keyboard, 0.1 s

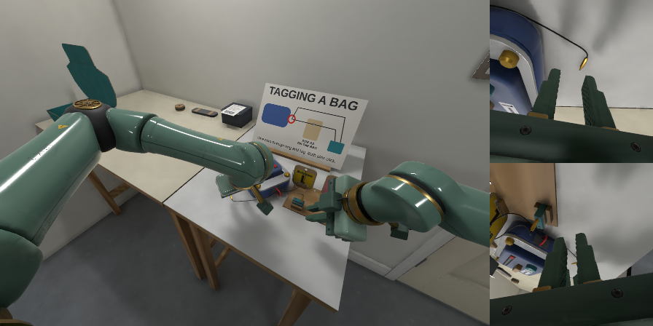R 158 364 258, -32 83 45, -25 39 -89, 12. L -25 396 365, -15 86 49, -91 7 -41, 27. Base. Head 23 39. Camera 447, 0 63 77, 100 0 0

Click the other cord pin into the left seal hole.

L> a2 f9 w1 j1
